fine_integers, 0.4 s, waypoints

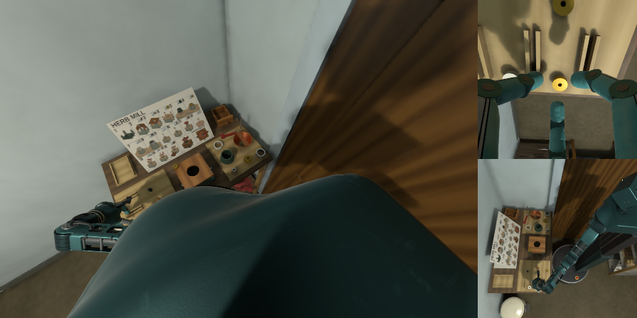R 424 340 873, 0 0 -100, -91 41 0, 38, tips 0 -28 152, 23 13 152, -24 14 152. Base. Camera 83 -34 1621, 38 -25 -89, -55 -84 0
42408,34007,87274,17034,-26376,54,3775,0,-2750,15211,2316,1337,15205,-2362,1364,15197,0,0,0

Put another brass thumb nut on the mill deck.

42095,35219,87896,22577,-21891,51,3788,0,-2758,15209,2307,1374,15200,-2378,1357,15192,0,-1,-1
